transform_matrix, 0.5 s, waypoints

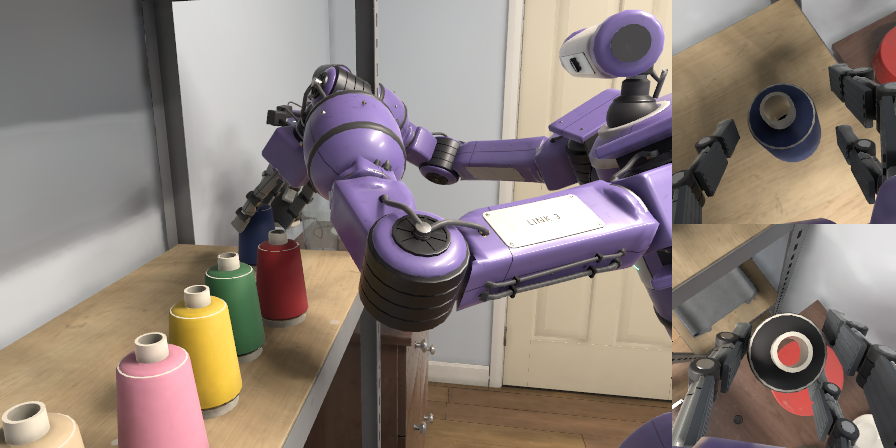R 712 -154 297, 37 33 -87, 66 -75 0, 59. L 673 87 304, 62 -19 -77, -29 -96 0, 86. Camera 350 919 521, 22 -94 -26, -97 -22 -3
right matrix: 0.650 0.661 0.374 0.712 0.574 -0.750 0.328 -0.154 0.498 0.001 -0.867 0.297; gripper: 0.059
left matrix: 0.732 -0.291 0.616 0.673 -0.224 -0.957 -0.186 0.087 0.644 -0.002 -0.765 0.304; gripper: 0.086

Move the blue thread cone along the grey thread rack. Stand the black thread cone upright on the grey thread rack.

right matrix: 0.580 0.739 0.341 0.742 0.640 -0.673 0.370 -0.062 0.504 0.003 -0.864 0.316; gripper: 0.042
left matrix: 0.732 -0.292 0.615 0.606 -0.224 -0.956 -0.187 0.133 0.643 -0.001 -0.766 0.364
